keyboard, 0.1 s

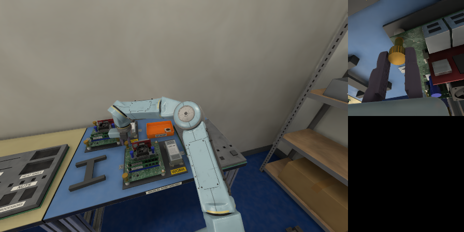R -246 479 499, 0 100 0, 99 0 10, 22. Camera 527, 0 53 85, 100 0 0

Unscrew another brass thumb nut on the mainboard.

> r1 w1 q6 x6
